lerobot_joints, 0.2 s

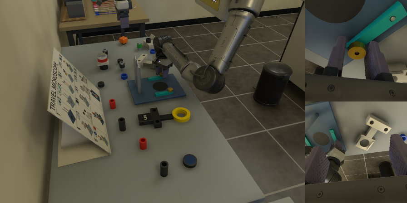R joints 80 29 -80 106 83 -97 76, 488 -84 296, 0 0 -100, 0 -100 0, 94. L joints 31 24 -72 114 37 -100 110, 324 46 46, 0 0 -100, 56 -83 0, 32. Torso joints 389. Base. Camera 645 1016 694, -21 -74 -64, -96 27 -1
{"right_j1.pos": 80.0, "right_j2.pos": 29.0, "right_j3.pos": -80.1, "right_j4.pos": 105.8, "right_j5.pos": 82.8, "right_j6.pos": -97.2, "right_j7.pos": 75.6, "right_grip.pos": 100, "left_j1.pos": 30.7, "left_j2.pos": 23.6, "left_j3.pos": -71.7, "left_j4.pos": 114.4, "left_j5.pos": 37.0, "left_j6.pos": -100.1, "left_j7.pos": 110.4, "left_grip.pos": 34, "t1.pos": 388.9, "forward.pos": 0.0, "left.pos": 0.0, "turn_left.pos": 0.0}

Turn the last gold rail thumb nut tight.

{"right_j1.pos": 79.9, "right_j2.pos": 29.0, "right_j3.pos": -80.1, "right_j4.pos": 105.9, "right_j5.pos": 82.9, "right_j6.pos": -97.2, "right_j7.pos": 75.7, "right_grip.pos": 100, "left_j1.pos": 30.7, "left_j2.pos": 23.7, "left_j3.pos": -71.7, "left_j4.pos": 114.5, "left_j5.pos": 37.0, "left_j6.pos": -100.1, "left_j7.pos": 110.3, "left_grip.pos": 21, "t1.pos": 388.9, "forward.pos": 0.0, "left.pos": 0.0, "turn_left.pos": 0.0}
